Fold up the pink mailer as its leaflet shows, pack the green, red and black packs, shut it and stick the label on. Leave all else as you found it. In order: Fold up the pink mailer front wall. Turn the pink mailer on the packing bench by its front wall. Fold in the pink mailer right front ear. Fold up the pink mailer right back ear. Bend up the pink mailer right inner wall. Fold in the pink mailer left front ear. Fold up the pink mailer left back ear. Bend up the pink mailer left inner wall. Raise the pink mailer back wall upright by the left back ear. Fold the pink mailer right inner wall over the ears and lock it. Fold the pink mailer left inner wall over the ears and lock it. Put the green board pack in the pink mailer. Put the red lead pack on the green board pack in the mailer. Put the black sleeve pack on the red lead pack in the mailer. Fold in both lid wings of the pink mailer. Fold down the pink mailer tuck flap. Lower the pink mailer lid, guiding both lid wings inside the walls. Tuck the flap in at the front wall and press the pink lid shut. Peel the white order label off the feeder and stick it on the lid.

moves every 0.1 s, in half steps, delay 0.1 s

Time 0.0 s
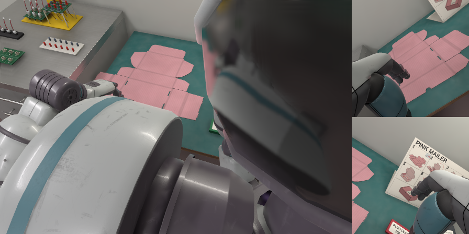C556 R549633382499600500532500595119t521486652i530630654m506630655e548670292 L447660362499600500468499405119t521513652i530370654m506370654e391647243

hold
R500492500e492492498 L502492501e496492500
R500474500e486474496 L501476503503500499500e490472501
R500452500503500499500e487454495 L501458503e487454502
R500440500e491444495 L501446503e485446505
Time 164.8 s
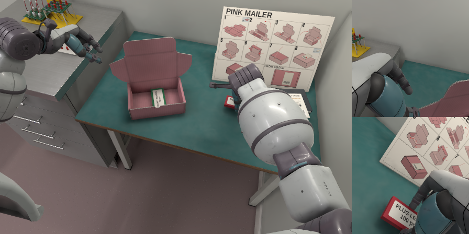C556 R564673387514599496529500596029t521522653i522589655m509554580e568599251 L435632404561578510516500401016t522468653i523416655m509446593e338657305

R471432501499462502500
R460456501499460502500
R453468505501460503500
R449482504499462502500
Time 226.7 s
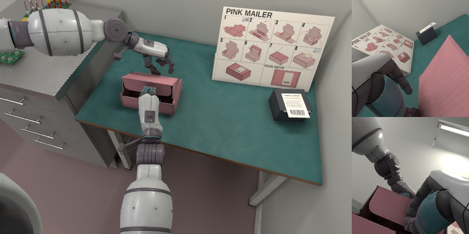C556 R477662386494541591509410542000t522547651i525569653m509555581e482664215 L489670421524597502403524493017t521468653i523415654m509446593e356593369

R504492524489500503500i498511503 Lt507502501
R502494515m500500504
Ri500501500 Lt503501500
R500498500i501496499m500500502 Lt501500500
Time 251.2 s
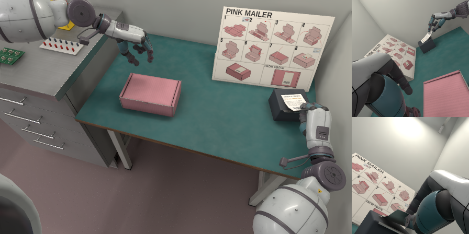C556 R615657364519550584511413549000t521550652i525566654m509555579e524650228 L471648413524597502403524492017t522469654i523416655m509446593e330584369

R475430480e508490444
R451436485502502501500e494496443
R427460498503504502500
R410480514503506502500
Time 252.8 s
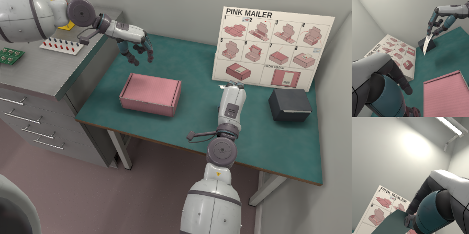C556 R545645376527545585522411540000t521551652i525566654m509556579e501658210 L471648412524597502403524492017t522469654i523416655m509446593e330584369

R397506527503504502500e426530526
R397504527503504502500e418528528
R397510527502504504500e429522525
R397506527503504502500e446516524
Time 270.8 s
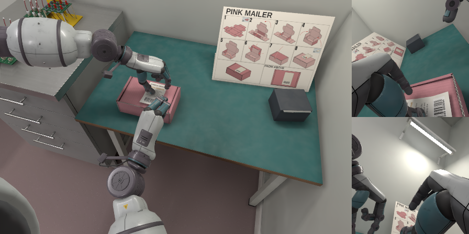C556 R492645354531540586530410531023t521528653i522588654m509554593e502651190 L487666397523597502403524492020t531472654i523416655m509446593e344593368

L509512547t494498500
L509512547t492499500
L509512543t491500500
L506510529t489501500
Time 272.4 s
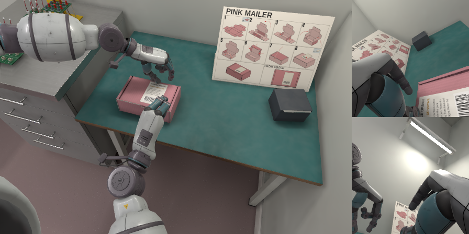C556 R492645354531540586530410532023t521528653i522588654m509554593e502651190 L489666406524597502403524492015t523466653i523416655m509446593e348594368

L494508494t496511501
L493508491
L495506492
L495502492
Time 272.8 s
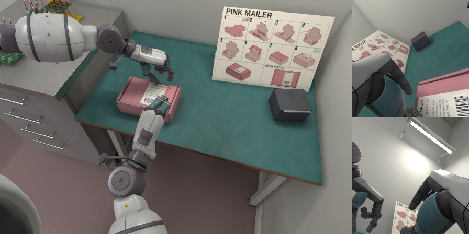C556 R492645354531540586530410532023t521528653i522588654m509554593e502651190 L489666405524597502403524492018t519469653i523416655m509446593e347593368

L496494495t501508501
L497484498e492484505
L494462499t502500501
L486444492t502494500
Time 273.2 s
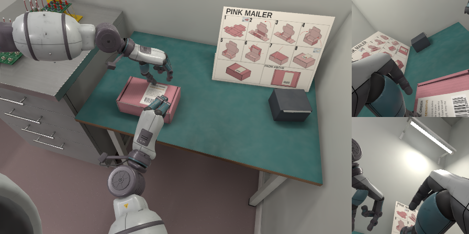C556 R492645354531540586530410531023t521528653i522588654m509554593e502651190 L488662404524597503403525492025t520477654i523416655m509446593e345590369

L464442474t502492499
L445446460
L432448454e419462496
L431448452
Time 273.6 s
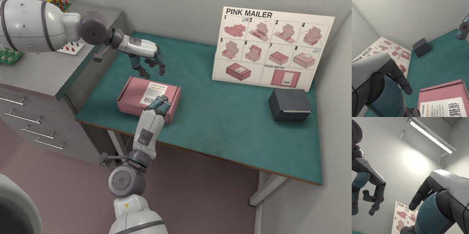C556 R492645354531540586530410532023t521528653i522588654m509554593e502651190 L478650397525597503403525491017t521469653i523416655m509446593e332583369

L431446452
L431448452
L432446454
L439452459499502502500
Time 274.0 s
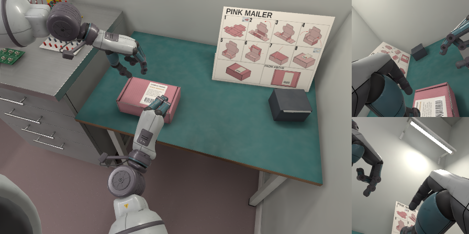C556 R492645354531540586530410532023t521528653i522588654m509554593e502651190 L464638388525597503404525491017t522469653i523416655m509446593e315577366

L463472473
L487492490
hold
hold
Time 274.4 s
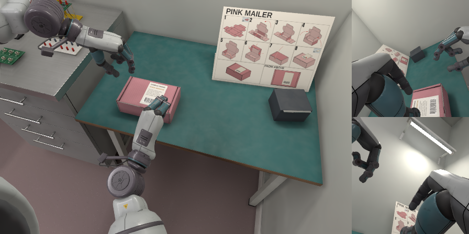C556 R492645354531541586530410532023t521528653i522588654m509554593e502651190 L459635384524597503403525492017t522469653i523416655m509446593e310575364

hold
L503504499
L528524496500502500500e529508510
L557548494500504500500e557524518
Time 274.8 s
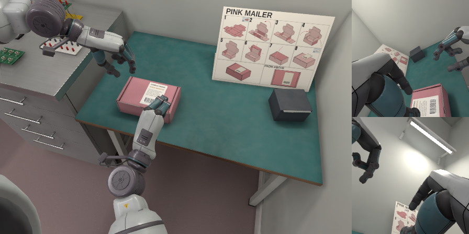C556 R491645354531540586530410531023t521528653i522588654m509554593e502651190 L461636384524597502403525492017t522469653i523416655m509446593e312575365

L574562493500504500500e571536517
L574564493500504500500e573540514
L570560493500504500500e571536510
L562562493500504500500
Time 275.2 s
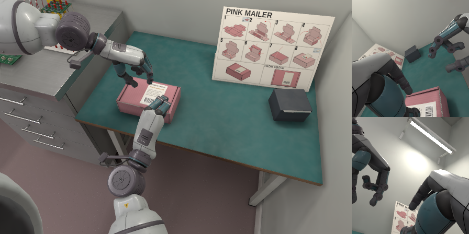C556 R492645354531541586530410532023t521528653i522588654m509554593e502651190 L476649382524597501403524496017t522469653i523416655m509446593e327582368

L545558494501504498500
L528556496
L512554500
L504548500
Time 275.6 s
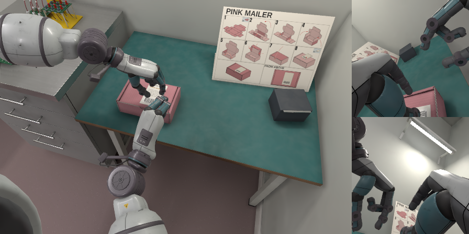C556 R492645354531541586530410532023t521528653i522588654m509554593e502651190 L483661381524597500403524498017t522469653i523416655m509446593e335590368

L500534500
L498524499
L500516500e502502501
L499518497
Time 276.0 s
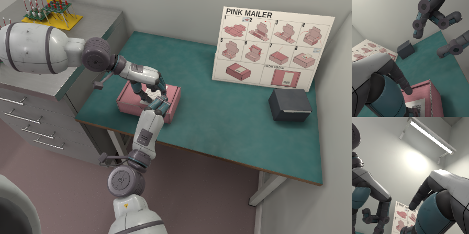C556 R492645354531541586530410532023t521528653i522588654m509554593e502651190 L483667382525597501403525498017t522469653i523416655m509446593e336592367

L500514496
L499514495
R502502501 L500514493
L500514493
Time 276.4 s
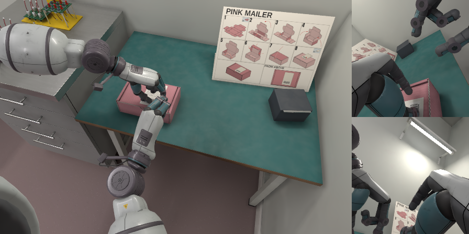C556 R492645354531541586530410532023t521528653i522588654m509554593e502651190 L482667381524597501403524498015t519466652i523416655m509446593e336592367

L501514494
Lt504503502
Lt505504502
hold
Lt506505502
Lt506506502
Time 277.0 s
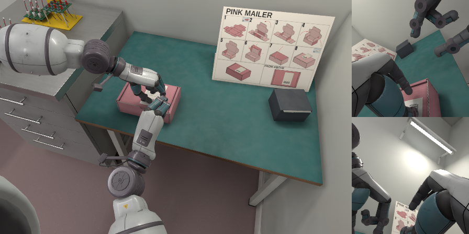C556 R492645354531541586530410532023t521528653i522588654m509554593e502651190 L482667381524597501403524498014t519466653i523416655m509446593e336592367

L502512497t507506502
L502504497t507506501
L500490496t508507501
L497464498
L487440499t500502500
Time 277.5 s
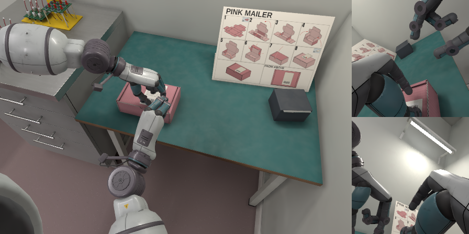C556 R492645354531541586530410532023t521528653i522588654m509554593e502652190 L483664380524597501403524498020t526472654i523416655m509446593e335592367

L461432495t496497499
L434440489t495496499e432458497
L418440488e419454491
L417440487
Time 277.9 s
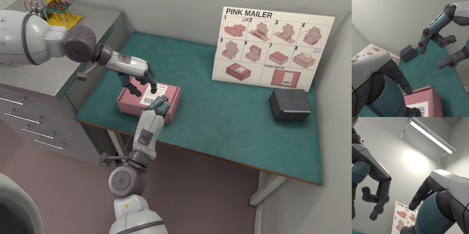C556 R492645354531540586530410531023t521528653i522588654m509554593e502651190 L471650379525597501403525497017t522469653i523416655m509446593e322583367

L417444487
L417444487499502502500
L415444486
L421446488e426456472
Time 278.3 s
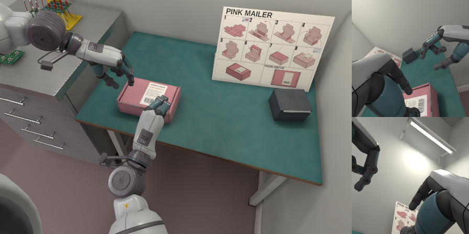C556 R492645354531540586530410532023t521528653i522588654m509554593e502651190 L454638376525597501403525498017t521469653i523416655m509446593e304576362

L450466494
L482488499
hold
hold
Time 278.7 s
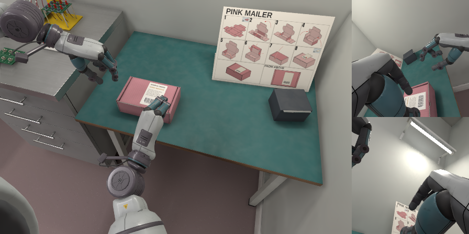C556 R492645354531541586530410532023t521528653i522588654m509554593e502651190 L447634375524597501403524498017t521469653i523416655m509446593e298572359

hold
hold
hold
L498500499
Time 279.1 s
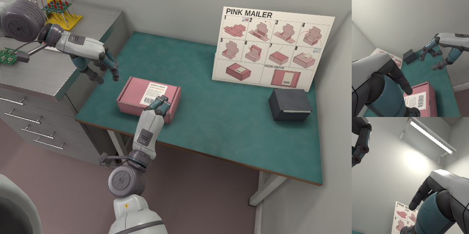C556 R492645354531540586530410532023t521528653i522588654m509554593e502651190 L447634375524597501403524498017t521469653i523416655m509446593e298572359

hold
hold
hold
hold
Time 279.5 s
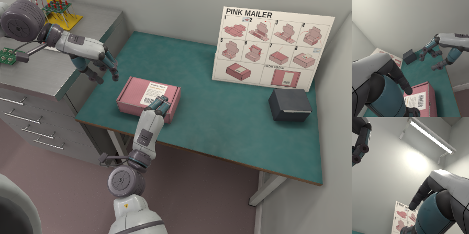C556 R492645354531541586530410532023t521528653i522588654m509554593e502651190 L447634375524597501403524498017t521469653i523416655m509446593e298572359

hold
hold
hold
hold
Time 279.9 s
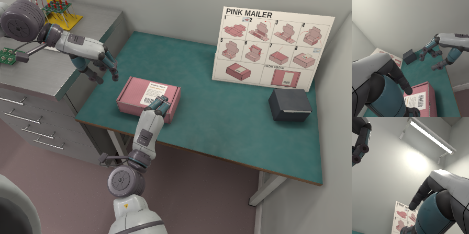C556 R492645354531541586530410532023t521528653i522588654m509554593e502651190 L447634375524597501403524498017t521469653i523416655m509446593e298572359

done
